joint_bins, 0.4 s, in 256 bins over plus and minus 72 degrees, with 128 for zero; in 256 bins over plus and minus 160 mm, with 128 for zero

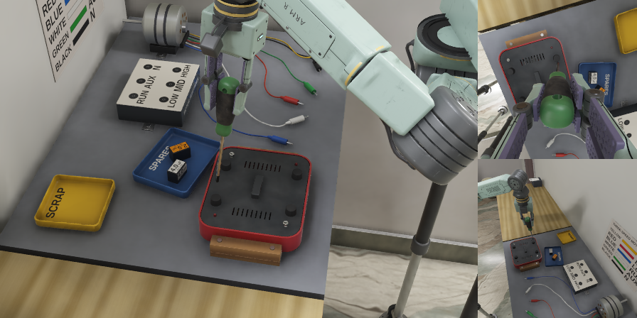R joints -71 112 57 110 63 110 -108, 610 75 259, 10 7 -99, 85 -52 5, 31. Torso joints 585. Base. Camera 659 885 886, -6 -73 -68, -100 8 0

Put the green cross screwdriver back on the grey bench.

149 131 137 119 141 126 191 0 128 128 128 128
